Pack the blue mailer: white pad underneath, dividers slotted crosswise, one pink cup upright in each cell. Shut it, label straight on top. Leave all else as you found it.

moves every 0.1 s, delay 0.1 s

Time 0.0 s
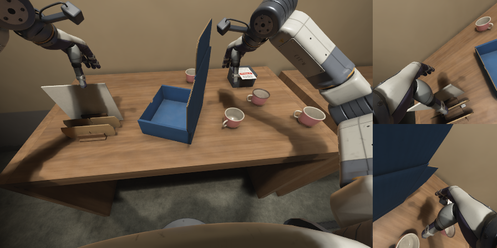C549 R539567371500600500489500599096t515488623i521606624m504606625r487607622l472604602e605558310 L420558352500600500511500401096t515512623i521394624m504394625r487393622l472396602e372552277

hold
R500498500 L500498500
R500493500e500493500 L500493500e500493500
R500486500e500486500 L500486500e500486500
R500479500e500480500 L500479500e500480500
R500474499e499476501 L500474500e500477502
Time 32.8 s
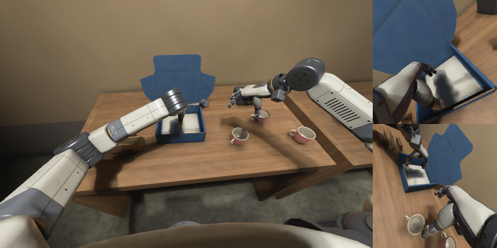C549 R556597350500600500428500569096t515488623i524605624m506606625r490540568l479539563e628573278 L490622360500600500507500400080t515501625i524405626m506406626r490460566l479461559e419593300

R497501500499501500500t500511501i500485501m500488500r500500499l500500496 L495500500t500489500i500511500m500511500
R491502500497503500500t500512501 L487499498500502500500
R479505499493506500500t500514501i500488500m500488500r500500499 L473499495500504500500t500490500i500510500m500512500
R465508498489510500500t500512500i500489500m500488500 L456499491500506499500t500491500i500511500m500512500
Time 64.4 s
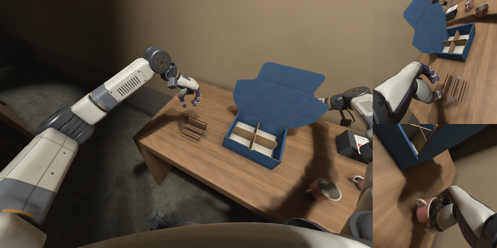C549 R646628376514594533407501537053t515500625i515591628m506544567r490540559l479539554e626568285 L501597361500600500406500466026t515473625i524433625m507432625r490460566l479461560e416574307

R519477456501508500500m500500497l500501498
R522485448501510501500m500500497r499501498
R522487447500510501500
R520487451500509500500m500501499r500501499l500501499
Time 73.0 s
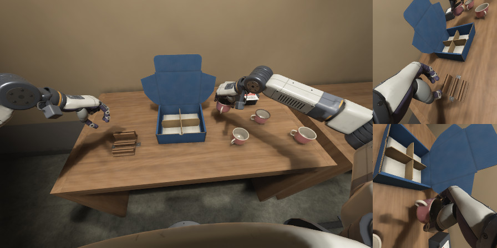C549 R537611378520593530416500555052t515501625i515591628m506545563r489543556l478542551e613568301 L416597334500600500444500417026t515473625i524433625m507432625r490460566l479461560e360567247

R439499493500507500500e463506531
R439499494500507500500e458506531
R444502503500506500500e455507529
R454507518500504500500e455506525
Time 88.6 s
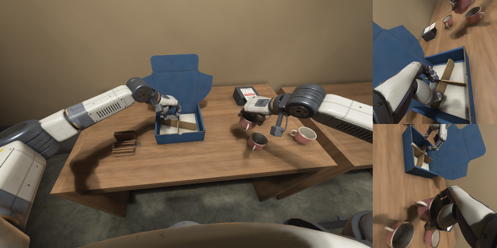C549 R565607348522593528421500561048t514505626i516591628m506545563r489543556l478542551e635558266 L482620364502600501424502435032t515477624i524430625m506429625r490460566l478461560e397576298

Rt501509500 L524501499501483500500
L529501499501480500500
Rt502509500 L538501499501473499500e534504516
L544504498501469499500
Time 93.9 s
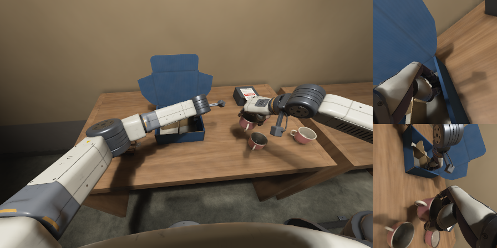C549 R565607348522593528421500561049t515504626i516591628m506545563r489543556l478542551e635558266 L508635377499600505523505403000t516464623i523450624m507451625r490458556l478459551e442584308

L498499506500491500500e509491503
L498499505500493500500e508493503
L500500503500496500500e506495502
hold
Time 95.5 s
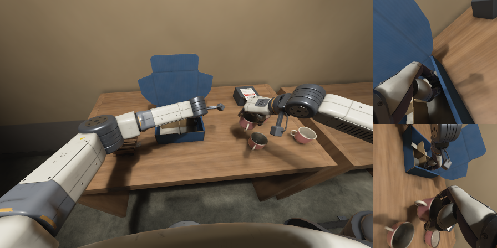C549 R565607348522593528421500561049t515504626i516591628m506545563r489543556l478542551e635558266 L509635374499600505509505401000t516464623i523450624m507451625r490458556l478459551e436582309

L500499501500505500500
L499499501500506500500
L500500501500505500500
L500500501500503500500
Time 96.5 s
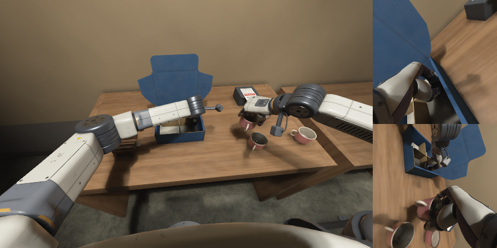C549 R565607348522593529421500561049t515504626i516591628m506545563r489543556l478542551e635558266 L509635374500600505501505400000t516464623i523450624m507451625r490458556l478459551e435582309

Lt500502500i500498500m500498500
Lt500504500i500496500m500496500
Lt499510500i501486500m502481501r500501502l500501501
Lt499510500i501486500m500484500r500503503l500502505
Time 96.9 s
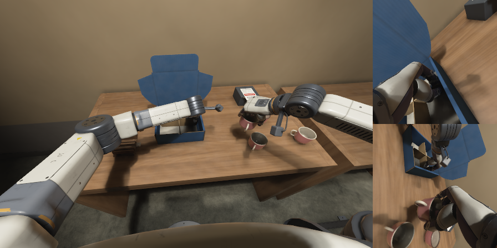C549 R565607348522593529421500561049t515504626i516591628m506545563r489543556l478542551e635558266 L509635374500600505501505400006t516468624i523447624m507447625r490458556l478459551e435582309

Lt500504501i500489501r500501506l500501504
Lt500500501r500500504
R495500500 L500496500r500500503l501501504
R487500501 L500488500r500500502l501501504
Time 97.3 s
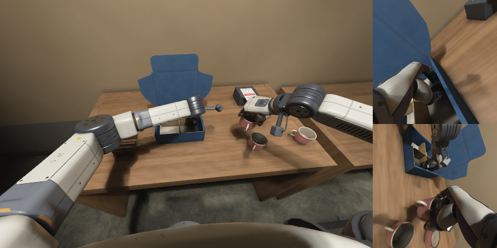C549 R565607348522593528421500561049t515504626i516591628m506545563r489543556l478542551e635558267 L509635374500600505501505400027t515474625i524433625m507433625r490459562l478460555e434582309

R471502503500501500500e490509526 L500477500m499500501r500500502
R454503506e482514542 L499468500r500500502l500500502
R440504508500502500500e472519555 L490465496500502500500r500500502e484481504
R435505509 L475467491499505500500r500500502
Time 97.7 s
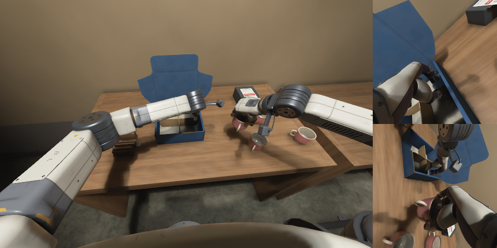C549 R551608350522593528422500562049t515504626i516591628m506545563r489543556l478542551e628564282 L508625374500600506501506400026t515474625i524433625m506433626r490460565l478461559e431576311

R433505509500502500500 L460473484499507500500
R432505508 L449480479499509500500
R433504507501501499500 L444485476499510500500e437492480
R434504507501502500500 L443486476498511500500e436490474
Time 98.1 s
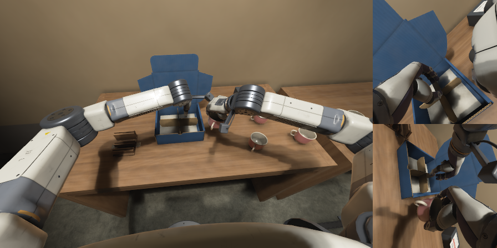C549 R524611353523593527423500564049t515504626i516591628m506545563r489543556l478542551e609573304 L492615367500600505491505401026t515474625i524433625m506433626r490460566l478461560e409573305

R433504508 L443486475498511500500e439490469
R433504508500501500500e437508535 L442487475498511500500e442490463
R434504508501501500500e437505528 L443487476499511500500e445489459
R436504507501502500500e437504522 L442487476499511500500e448487455
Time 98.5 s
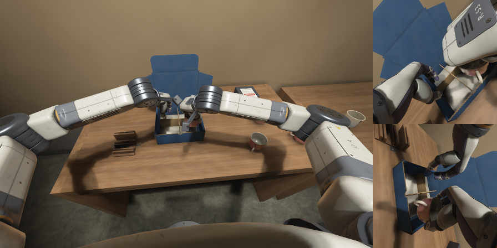C549 R497612356524593527425500566049t515504626i516591628m506545563r489543556l478542551e583576318 L469609357500600503475503403026t515474625i524433625m506433626r490460566l478461560e385568291

R446504506e447502515 L443487476499511500500
R462502504e462502508 L443487476498511500500
R479501502e478500504 L443486476498511501500
R493500500e492501501 L444486476499511501500
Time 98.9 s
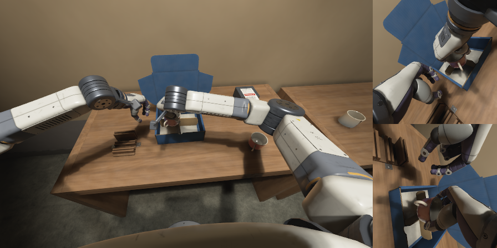C549 R478614359525593527426500567049t515504626i516591628m506545563r489543556l478542551e566577322 L445604347501600502461502408026t515474625i524433625m506433626r490460566l478461560e368563270

R499500500 L445486477499510500500
L447487478499510500500
L456490482499508500500
L469494487499506501500
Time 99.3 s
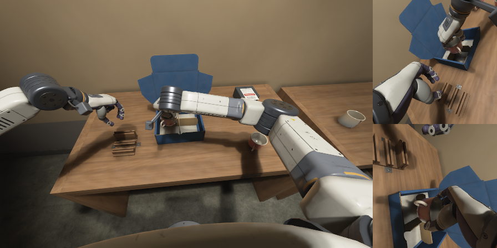C549 R477614359524593527426500567049t515504626i516591628m506545563r489543556l478542551e566578322 L423598337500600501448501414026t515474625i524433625m506433626r490460566l478461560e360558250

L483497493499504501500
L494499497
hold
L500500500
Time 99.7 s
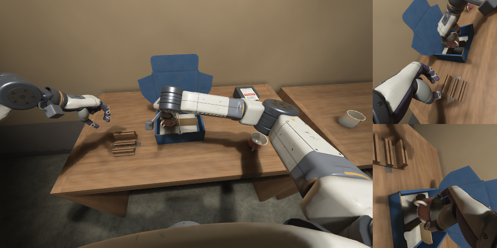C549 R477614359524593527426500567049t515504626i516591628m506545563r489543556l478542551e566578322 L417597334500600500444500417026t515474625i524433625m506433626r490460566l478461560e359557246

hold
R500500500
R500507498500499500500
R499517497
R499529497500499500500
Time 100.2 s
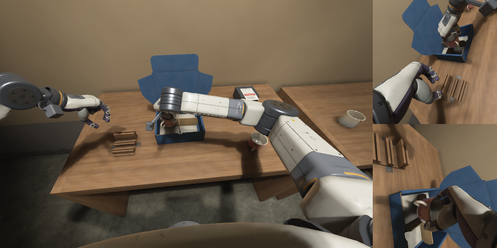C549 R477617358524593528425500566049t515504626i516591628m506545563r489543556l478542551e566579322 L417597335500600500444500417026t515474625i524433625m506433626r490460566l478461560e359557246

R499536499
R500537500
R500533500
R500524500
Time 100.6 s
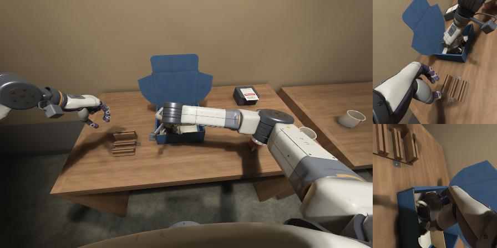C549 R476631358524593527425500566049t515504626i516591628m506545563r489543556l478542551e566587319 L417597335500600500444500417026t515474625i524433625m506433626r490460566l478461560e359557246

R500516500e500504498
R500508499
hold
hold
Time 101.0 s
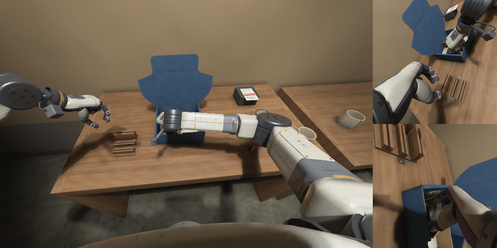C549 R476635358524593528425500566049t515504626i516592628m506545563r489543556l478542551e566588319 L417597335500600500444500417026t515474625i524433625m506433626r490460566l478461560e359557247

R501502501t502510500i499493500
hold
Rt501505500i500497500
Rt499499500i501501500
Rt499497500i501503500
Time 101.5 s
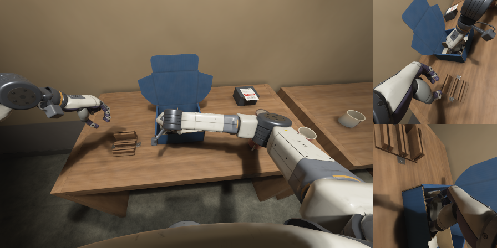C549 R476636358524593528425500566048t516505625i515591627m506545563r489543556l478542551e566588318 L417597335500600500444500417026t515474625i524433625m506433626r490460566l478461560e359557247

hold
hold
hold
hold
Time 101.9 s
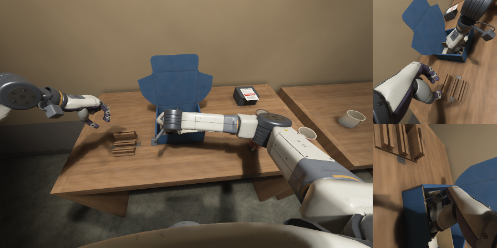C549 R476636358524593528425500566052t515502625i516594627m506545563r489543556l478542551e566588318 L417597335500600500444500417026t515474625i524433625m506433626r490460566l478461560e359557246

Ri500498500
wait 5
Ri500499500
Ri500498500
Ri500496501
Ri500495501
Ri500494501
Ri500494501
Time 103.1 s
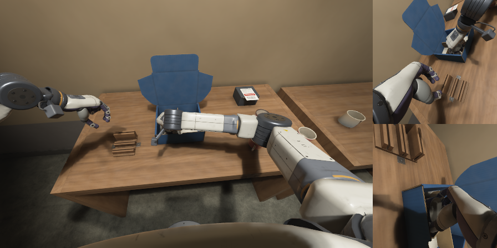C549 R476636358524593528425500566051t515502625i516590627m506545563r489543556l478542551e566588318 L417597335500600500444500417026t515474625i524433625m506433626r490460566l478461560e359557246

hold
Rt500501501i500495501
hold
Ri500496500
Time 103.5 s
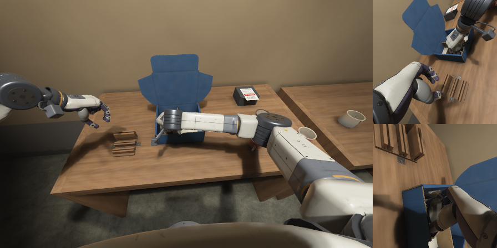C549 R476636358524593528425500566052t514499625i516588628m506545563r489543556l478542551e566588318 L417597335500600500444500417026t515474625i524433625m506433626r490460566l478461560e359557246

Rt500504501i500497500
hold
Rt501505500i500498500
Rt501505500
Rt501505500
hold
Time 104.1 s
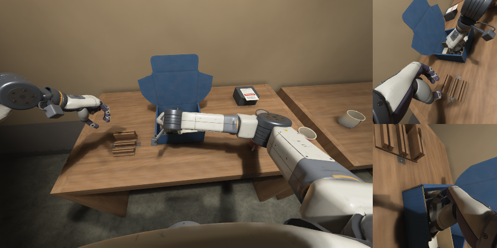C549 R476636358524593527425500566050t515502625i516588628m506545563r489543556l478542551e566588318 L417597335500600500444500417026t515474625i524433625m506433626r490460566l478461560e359557246

Rt498501501i500502500
R500500500t498502501i500503500
Rt498502501i500503500
Rt498502500i500504499
Rt498500500i500506499
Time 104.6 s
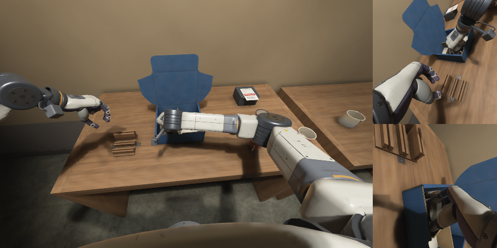C549 R476636358524593528425500566055t513500626i516594627m506545563r489543556l478542551e566588318 L417597335500600500444500417026t515474625i524433625m506433626r490460566l478461560e359557247

Rt499497499i500503499
hold
Rt501498500
hold
Ri499503499
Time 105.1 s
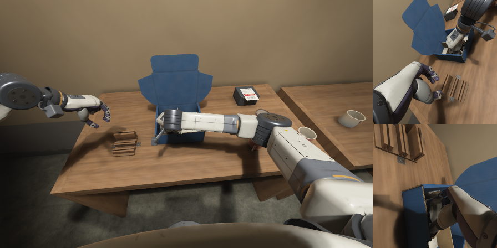C549 R476636358524593528425500566059t512495625i516594627m506545563r489543556l478542551e566588318 L417597335500600500444500417026t515474625i524433625m506433626r490460566l478461560e359557246

Rt500502500
Rt501502500
Rt501502501
Rt500501500i501503499
R500496500t499500500
R500489500t500499500i502503500
R500479500t501500500
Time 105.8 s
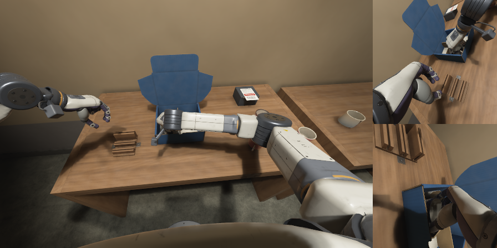C549 R476635358524593528425500566057t512497625i516594627m506545563r489543556l478542551e566587319 L417597335500600500444500417026t515474625i524433625m506433626r490460566l478461560e359557246

R500472500t500499500
R502467501t499497499i502503499
R505465501i502503499
R518470504499502501500t499497499i503503499
